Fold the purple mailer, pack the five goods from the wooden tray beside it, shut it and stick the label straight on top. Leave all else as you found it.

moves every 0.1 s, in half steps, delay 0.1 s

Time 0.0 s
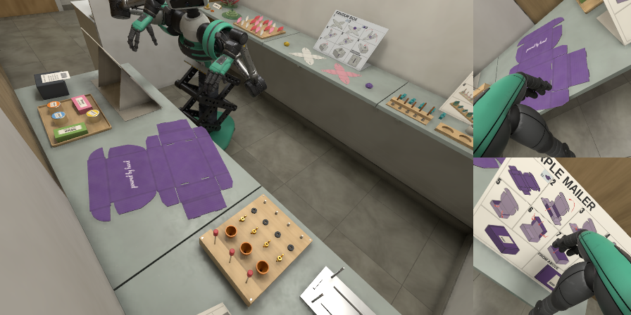C547 R404634550500600500432500426096t515488623i521606624m504606625r487607622l472604602e356616616 L493644493500600500568501574096t515512623i521394624m504394625r487393622l472396602e545667539

hold
R501492502e500490504 L501492502
R502478503e504462514 L501478502498500501500e495486499
R504460502498500501500e508436525 L502460503e493470500
R505446504e510426529 L502448503e496456500
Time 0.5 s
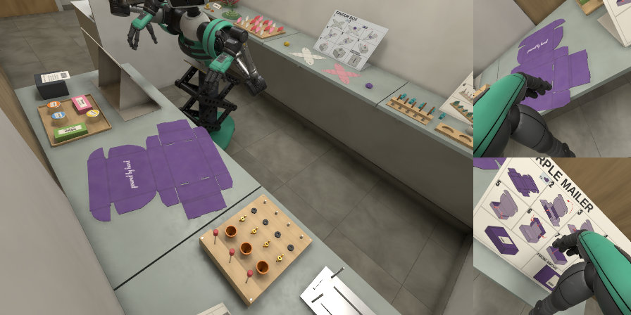C547 R404631551500600500432500426096t515488623i521606624m504606625r487607622l472604602e357613618 L493641493499600499568501574096t515512623i521394624m504394625r487393622l472396602e545665538

R502440503e512426525 L502442503e500446500
R499446503e511434523 L501448502500500500500e501448502
R499456498e509444520 L500456500e501456506
R499464498e508448518 L499462498e500458507
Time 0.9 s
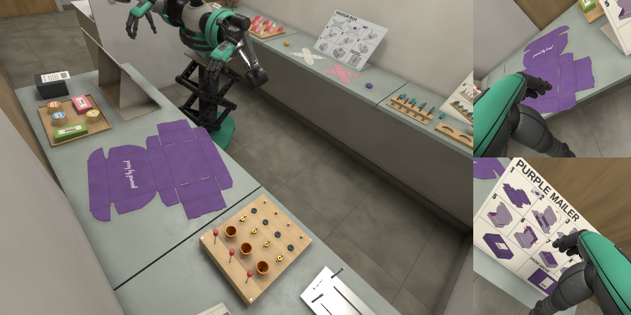C547 R405619551499600500432499426096t515488623i521606624m504606625r487607622l472604602e360595624 L494629494499600499568501574096t515512623i521394624m504394625r487393622l472396602e545652538

R499462498e508448518 L499460498e501456506
R497462499e507448517 L497460499e500456504
R497466499e506454515 L497466499e500462507
R497478499e505460513 L499478498502500499500e497472511
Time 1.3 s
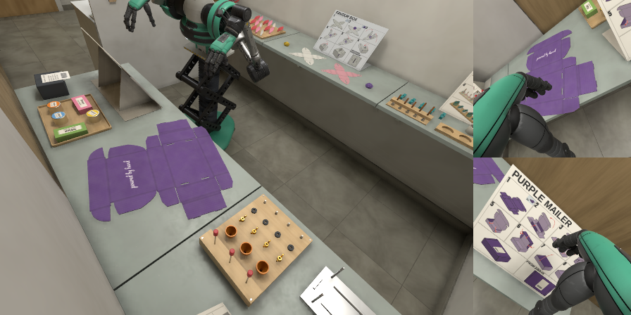C547 R405612551499600500432500426096t515488623i521606624m504606625r487607622l472604602e361587627 L494621493499600499568501574096t515512623i521394624m504394625r487393622l472396602e545645539

R499494498502500499500e502478508 L499494498e495490508
hold
R499504498
hold
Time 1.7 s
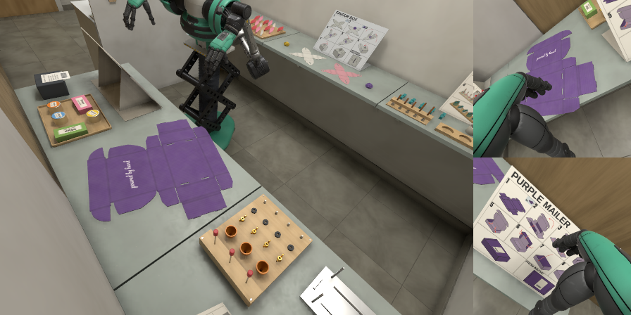C547 R404611550500600501432501426096t515488623i521606624m504606625r487607622l472604602e362582628 L494620493500600500568500574096t515512623i521394624m504394625r487393622l472396602e544642541

hold
hold
B501504500
B502510499
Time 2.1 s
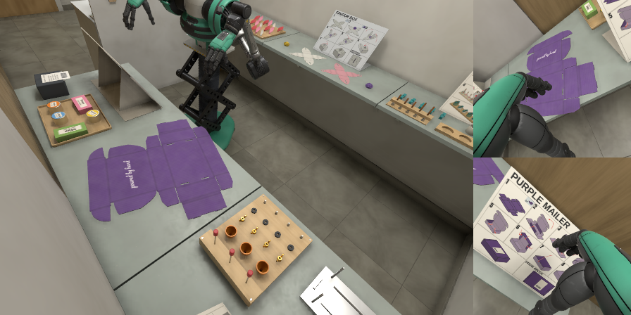C547 R404610551500600501432500426096t515488623i521606624m504606625r487607622l472604602e362582628 L494620493500600500568500574096t515512623i521394624m504394625r487393622l472396602e544642540

B503517498
B504523498
B505529497
B506534497
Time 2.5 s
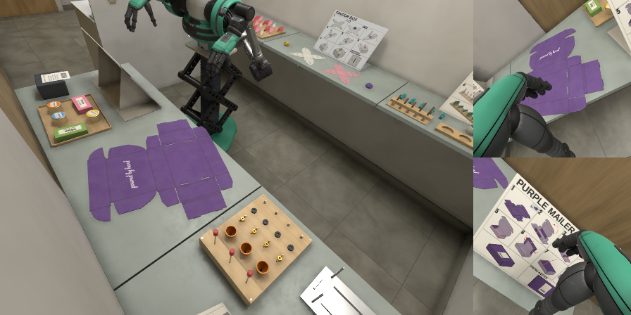C547 R409610545500600501432500427096t515488623i521606624m504606625r487607622l472604602e366582623 L498620487500600500568500573096t515512623i521394624m504394625r487393622l472396602e547642535

B508540496
B509545496
B509550495
B510554495
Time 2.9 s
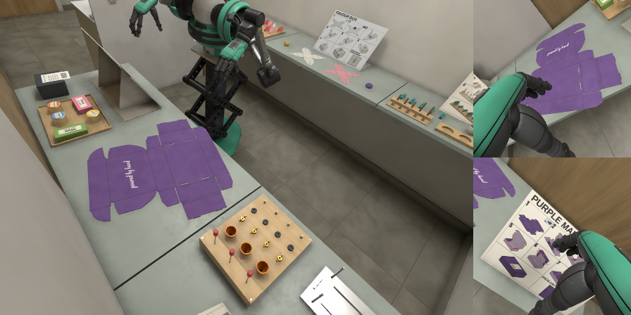C547 R418610531500600500431500428096t515488623i521606624m504606625r487607622l472604602e376582611 L506620472500600500569500572096t515512623i521394624m504394625r487393622l472396602e556642521

B511558494
B512560494
B512563494
B512565494
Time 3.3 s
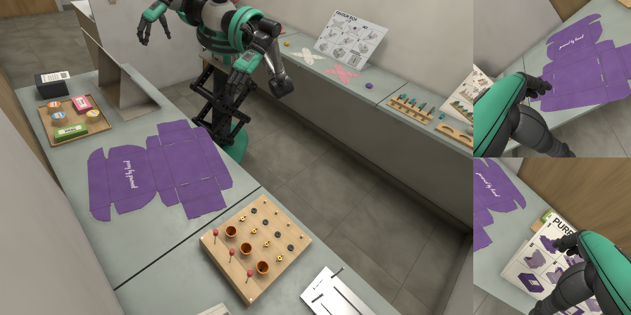C547 R431610512500600501430500429096t515488623i521606624m504606625r487607622l472604602e390582593 L518620452500600500570500571096t515512623i521394624m504394625r487393622l472396602e569642500

B512567493
B513568493
B513568494
B513567494
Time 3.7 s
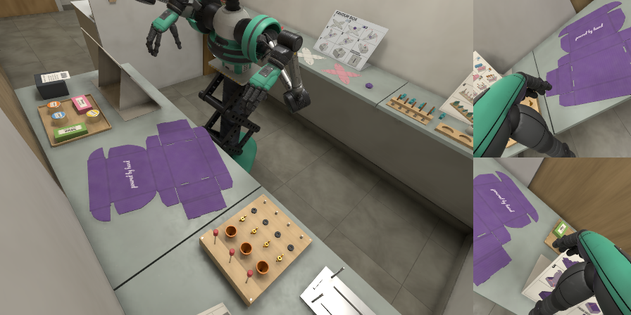C547 R446610490500600501428500430096t515488623i521606624m504606625r487607622l472604602e406582572 L532620428500600500572500570096t515512623i521394624m504394625r487393622l472396602e583642475

B512565493
B512563493
B512561494
B511559495
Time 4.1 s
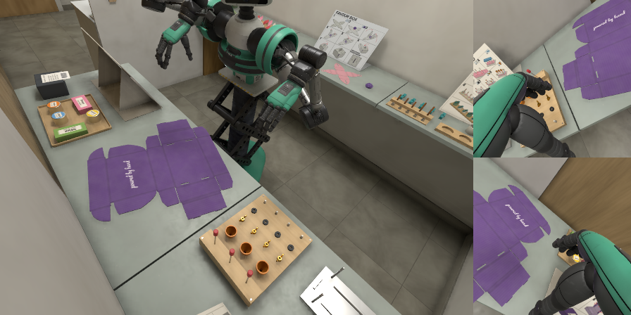C547 R460610468500600501427500431096t515488623i521606624m504606625r487607622l472604602e421582551 L545620404500600500573500569096t515512623i521394624m504394625r487393622l472396602e597642451

B510555495
B510551495
B509546495
B507541496
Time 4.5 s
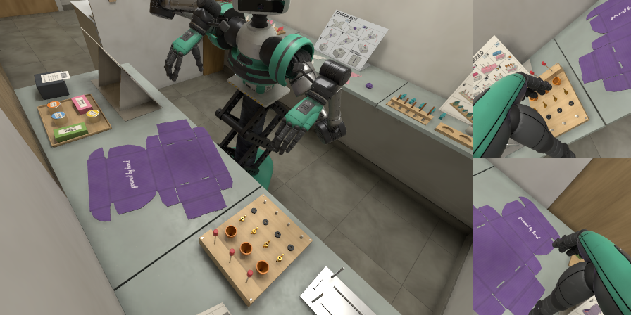C547 R471610449500600501426500433096t515488623i521606624m504606625r487607622l472604602e434582533 L555620384499600500574500567096t515512623i521394624m504394625r487393622l472396602e608642430

B506536497
B506531497
B505524498
B503518498
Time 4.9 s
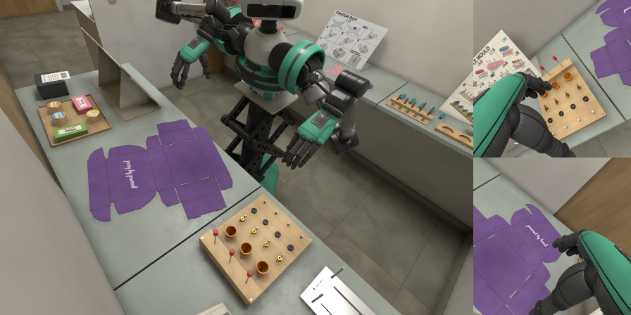C547 R479610436500600501425500433096t515488623i521606624m504606625r487607622l472604602e444582518 L562620371499600500575500567096t515512623i521394624m504394625r487393622l472396602e616642413

B502511499
B501505499
hold
hold
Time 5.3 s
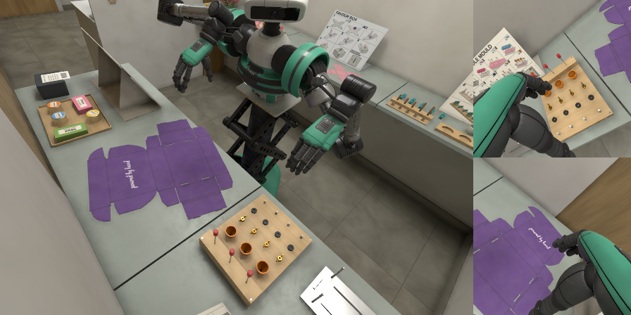C547 R480610434500600501425500434096t515488623i521606624m504606625r487607622l472604602e445582516 L563620369499600500575500566096t515512623i521394624m504394625r487393622l472396602e618642411

hold
hold
hold
R503500501
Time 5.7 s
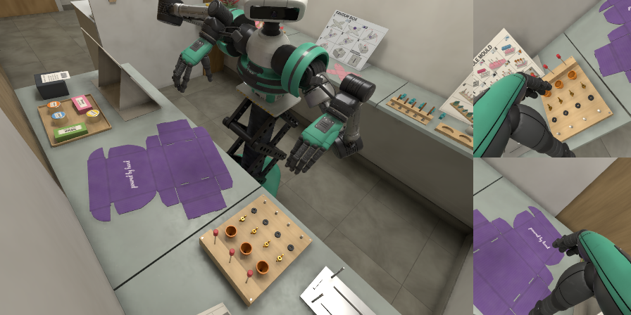C547 R480610435500600501425500434096t515488623i521606624m504606625r487607622l472604602e445582516 L563620369500600500575500566096t515512623i521394624m504394625r487393622l472396602e618642411

R505504501500500496500
R511510503500502488500e497500506
R519516501501504481500e496498509
R526518501499506475500e497494511
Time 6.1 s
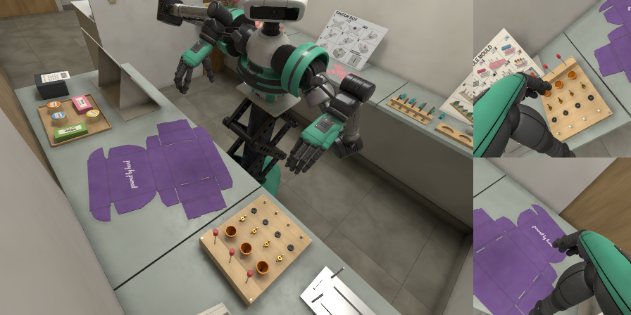C547 R481612435505600501425505434096t515488623i521606624m504606625r487607622l472604602e445582516 L563620369500600500575500566096t515512623i521394624m504394625r487393622l472396602e618642411

R534520503500508468500e493498516
R541522506500510461500e493500516
R549524508500514453500e492500518
R556520509503520445500e492500521
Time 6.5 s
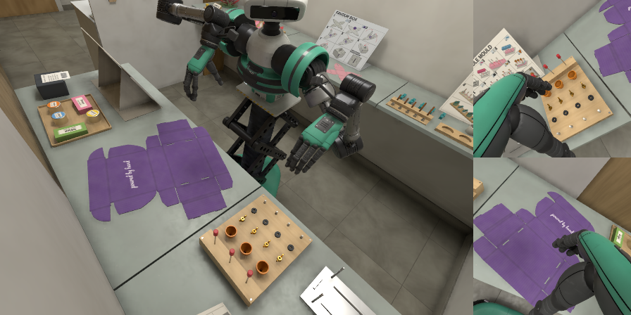C547 R490616436530595500424524439096t515488623i521606624m504606625r487607622l472604602e444581519 L563620369500600500575500566096t515512623i521394624m504394625r487393622l472396602e618642411

R562514510505526437500e492502521
R564508511508532430500e493500523
R566496510511538424500e493496527
R568482504517544418500e492500526
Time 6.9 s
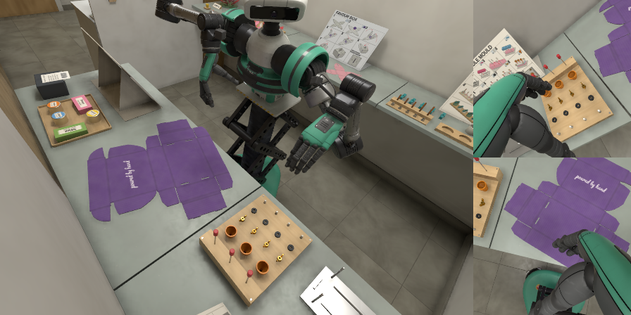C547 R505618437569572493433559456096t515488623i521606624m504606625r487607622l472604602e443581523 L563620369500600500575500566096t515512623i521394624m504394625r487393622l472396602e618642411

R563466497522552411500e493504523
R556450485528560402500e491508524
R547434473534568392500e491510524
R534420459539572384500e491516519
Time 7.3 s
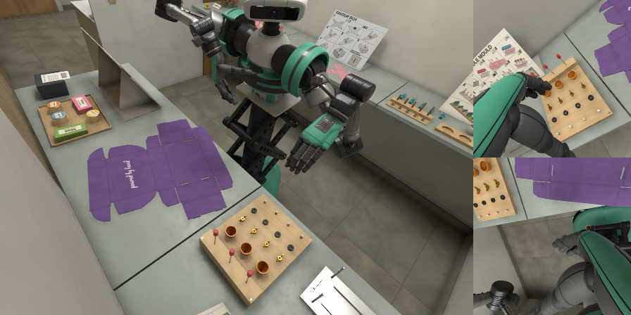C547 R519609435592520466476596490096t515488623i521606624m504606625r487607622l472604602e441582528 L563620369500600500575500566096t515512623i521394624m504394625r487393622l472396602e618642411

R516414449545572379500e492528510
R495416440550568376500e488540503
R474424436553562374500
R458436437555558373500
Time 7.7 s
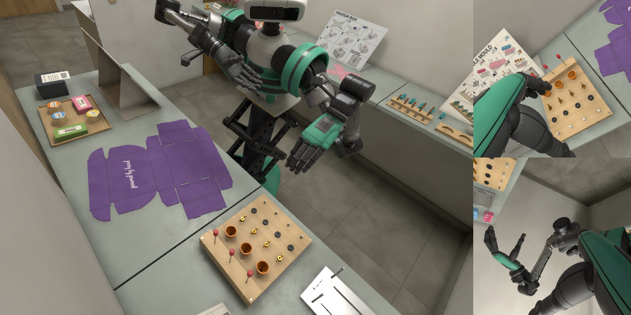C547 R520590422556471422560579513096t515488623i521606624m504606625r487607622l472604602e439586530 L563620369500600500575500566096t515512623i521394624m504394625r487393622l472396602e618642411

R446456439557554372500
R435476445558550373500
R423500452556548374500
R417524461555546380500e499566487
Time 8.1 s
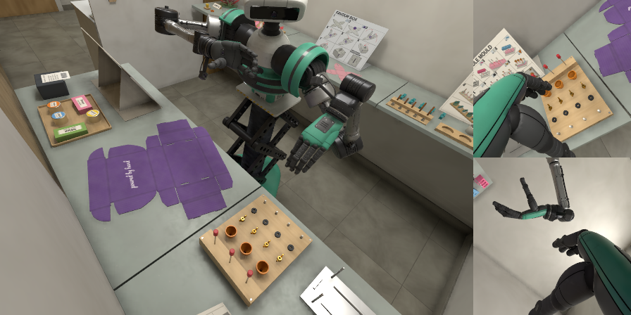C547 R503583407490493401599486491096t515488623i521606624m504606625r487607622l472604602e438599527 L563620369500600500575500566096t515512623i521394624m504394625r487393622l472396602e618642411

R415548469551546386500e502566487
R413564479549548397500e504564491
R413582491546550408500e507564491
R418592502546550420500e507562496
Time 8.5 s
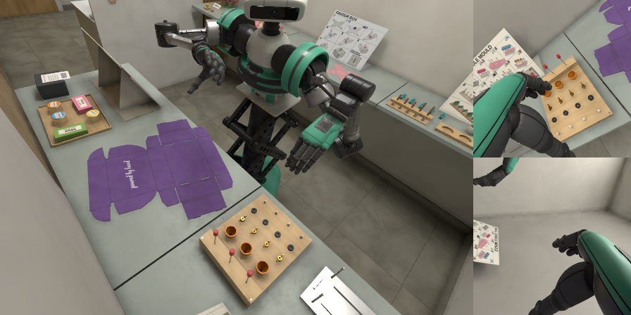C547 R487595403472539412562437453096t515488623i521606624m504606625r487607622l472604602e438608525 L563620369500600500575500566096t515512623i521394624m504394625r487393622l472396602e618642411

R425602514547550430500e510560497
R435606527547546442500e511556498
R445606537546542452500e511552503
R455602545546538459500e512548505
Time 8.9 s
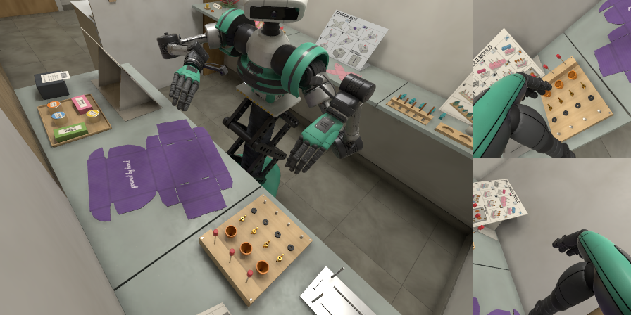C547 R472618408475577442509442419096t515488623i521606624m504606625r487607622l472604602e440620525 L563620369500600500575500566096t515512623i521394624m504394625r487393622l472396602e618642411

R464592549544534465500e512542505
R473586553543528470500e512538505
R480576553540524474500e512534505
R486564550536520479500e511530503
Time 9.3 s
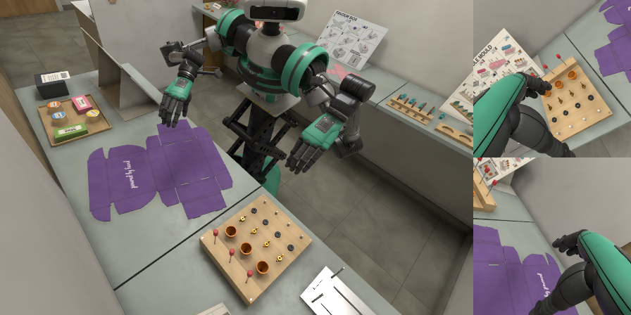C547 R466638419487595473478471407096t515488623i521606624m504606625r487607622l472604602e442630527 L563620369500600500575500566096t515512623i521394624m504394625r487393622l472396602e618642411

R491554545531516482500e509526504
R496544537527512487500e508522502
R498532532520508491500e506514503
R500520523514504492500e504510502
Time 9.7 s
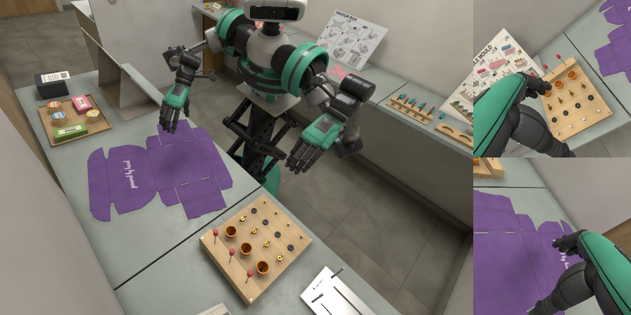C547 R465649429497600495466494406096t515488623i521606624m504606625r487607622l472604602e444635528 L563620369500600500575500566096t515512623i521394624m504394625r487393622l472396602e618642411

R501512513509502495500e503506501
R500504504
hold
hold
hold
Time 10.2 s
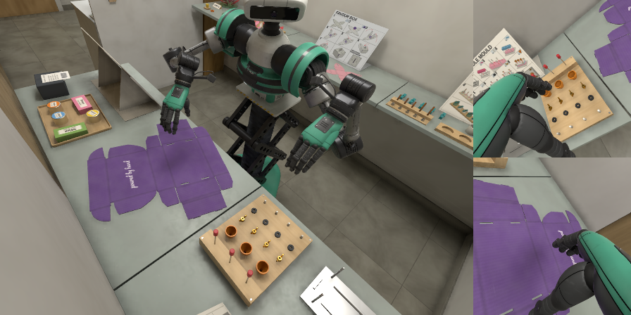C547 R465651432500600500465500406096t515488623i521606624m504606625r487607622l472604602e445637528 L563620369500600500575500566096t515512623i521394624m504394625r487393622l472396602e618642411

Li498500500m500512501r500507501l500501500
Li496500500m500543488r500533498l502518507
Li495500500m501558464r502561474l505549500
Lm502543455r502554453l507562474
Li498500500m502519466r504529453l505542454
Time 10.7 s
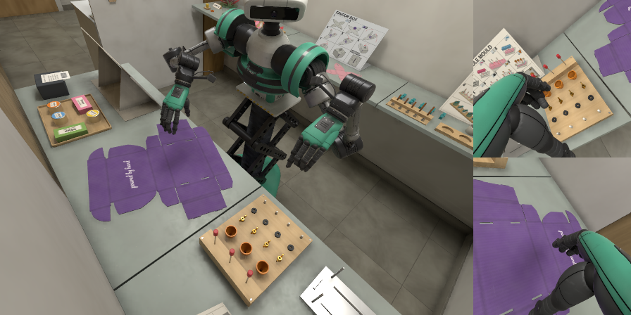C547 R465651432500600500465500406096t515488623i521606624m504606625r487607622l472604602e445637528 L563620369500600500575500566076t515512623i517395624m505447601r487446607l474433608e618642411

Lm501504486
Lm500502493l501500481
Lm500500496r500500495l501499493
Rm500499500 Lm500500497r500499496
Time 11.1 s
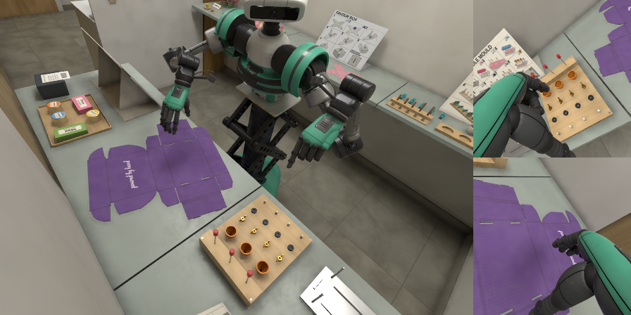C547 R465651432500600500465500406096t515488623i521606624m504606625r487607622l472604602e445637528 L563620369500600500575500566072t515512623i515395624m506456577r490461570l478461563e618642411

Ri498500500m500488501r500493501l500499501 Lr500500498
Ri496500500m500457488r500467498l502482507 Lr500500499
Ri495500500m501442464r502439474l505451500 Lr500500499
Rm502457455r502446453l507438474
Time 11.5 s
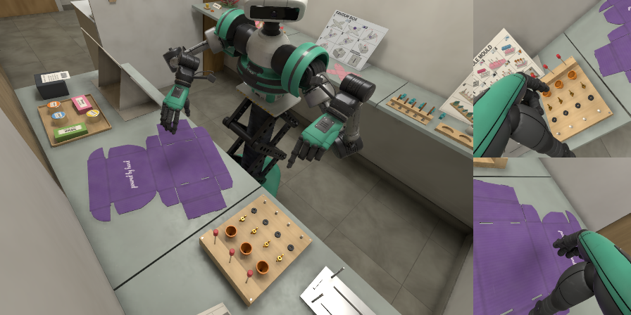C547 R465651432500600500465500406094t515488623i519606624m504588624r487594623l472599605e445637528 L563620369500600500575500566072t515512623i515394624m506456575r490460567l479460560e618642411

Ri498500500m502481466r504471453l505458454
Rm501496486l503487462
Rm500498493l501500483
Rm500500496r500500495l501500494
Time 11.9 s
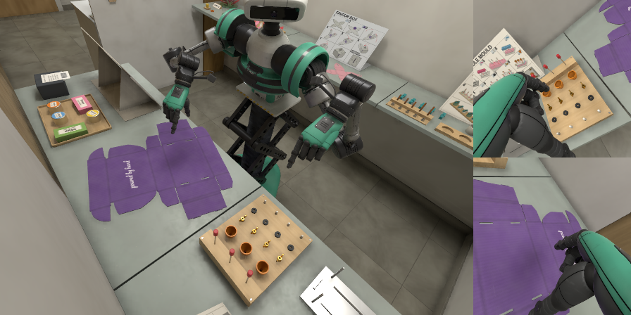C547 R465651432500600500465500406072t515488623i515605624m506544579r490540572l478539567e445637528 L563620369500600500575500566072t515512623i515394624m506456575r490460566l479460559e618642411

R500504500t500505501i500495501m500500497r500501496l500500496 L483510507500506500500t500495501i500504501e509498504
R500512500t500510502i500490502l500500497 L449530520500518500500t500490502i500510502e526490513
R498520501t500512501i500488501 L423546531500530500500t500489501i500511501e539478514
R499522503t500511499i500487495 L412552536500534500500t500489500i500513496e536472509
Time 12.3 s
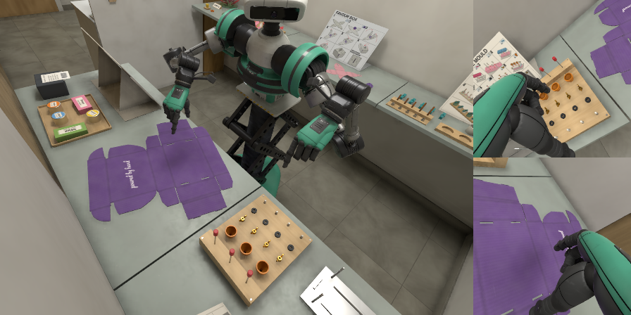C547 R465653431500600500465500406061t515495625i515598625m506543575r490540566l479539560e445637529 L556624371500600500580500560061t515505625i515402625m506456575r490460566l479460559e622640413

R501526502t500510494i500489491 L410554537501534502500t500490494i500511491e518478499
R500522500t500508493i500495494 L410554537499534503500t500491491i500505495e499486491
R500524500t500504494i500498496 L410554537499534503500t500496493i500502495e484494484
R500522500t500502497i499500500 L409554535499534503500t500498496i500500499e480486477
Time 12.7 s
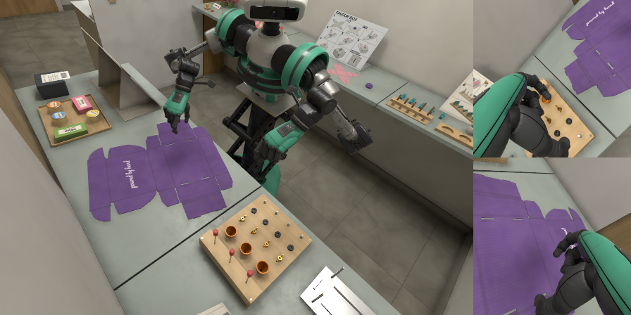C547 R465658432500600500465500406041t516508619i516585618m506543575r490540566l479539560e445640531 L537635379501600500592500539041t515491618i515414619m506456575r490460566l479460559e623635411

R500522500500502500500t499500499i499500499 L407552536501534502500t500500499i499501498e477474469
R498522501t498501498i500500499 L410552537501534502500t498499499e471474466
R498524501t500500498 L409552535499532503500t500500499e452498470
R500524500 L409554535500532504500e431532478
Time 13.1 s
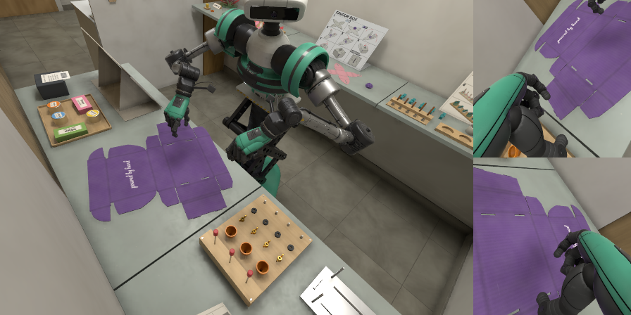C547 R465662432500600500464500407040t515509617i515584617m506543575r490540566l479539560e446641532 L521645385501600500598499518040t515491616i515416617m506456575r490460566l479460559e619630405

R500522500 L407552536500534504500
R500522500 L408554538499534503500
R500522500 L406552537498534501500
R501522502 L407552536498534501500
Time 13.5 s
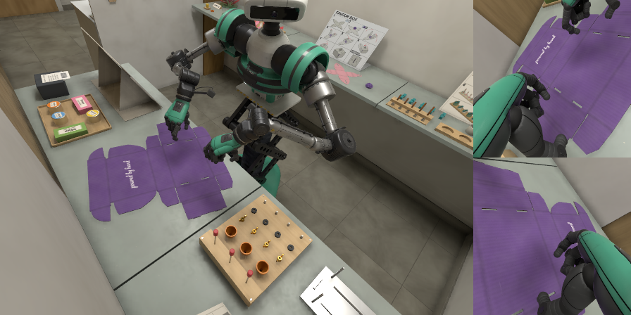C547 R465667432500600500464500407040t515509615i515584616m506543575r490540566l479539560e447643533 L502657392501600501600500495040t515491615i515416616m506456575r490460566l479460559e603639401

R501518502 L408552538499534503500
L410552537499534503500
R500502500 L425542530499528503500
L459522517498516501500
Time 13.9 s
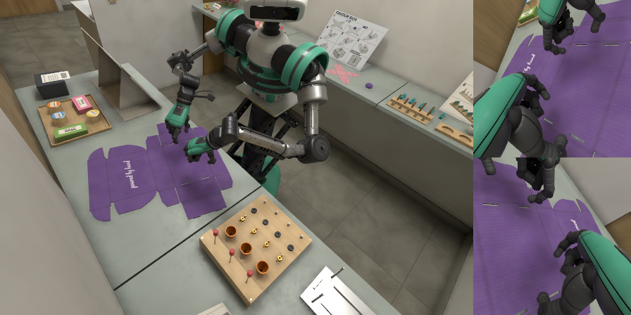C547 R465671432500600500464500407040t515509615i515584616m506543575r490540566l479539560e447644534 L483668399501600501596500471040t515491615i515416616m506456575r490460566l479460559e583646403

hold
hold
hold
hold
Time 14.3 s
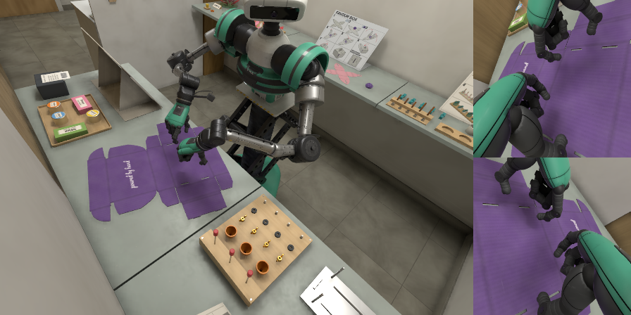C547 R465671432500600500464500407040t515509615i515584616m506543575r490540566l479539560e447644534 L478671401500600500593500464040t515491615i515416616m506456575r490460566l479460559e578647403

R500510500t500498503i500502503 L498510501t500502502i501498503
R499520498t500495508i500508509 L499520498t500505508i501492509
R499524498t496489508i500510508 L499524498t496511508i500491508
R499524498t499486505i500513504 L499524498t499514506i500491505
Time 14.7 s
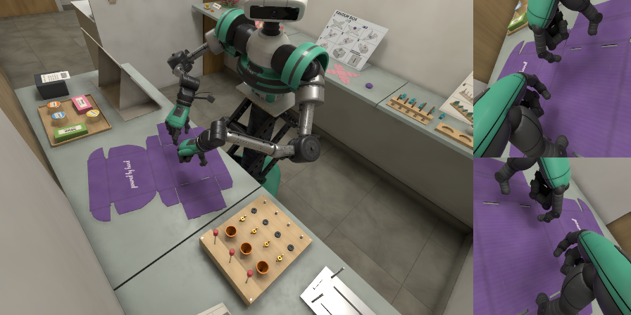C547 R465673432500600500464500407044t515507619i515588621m506543575r490540566l479539560e448645534 L478673401500600500593500464044t516493619i515411621m506456575r490460566l479460559e578648404

R499524498t501490502 L500524500t501510502i500493501
R497524499t503495501 L500524500i500494499
R500524500t501498500 L499524498t501502500
R500524500 L499524498
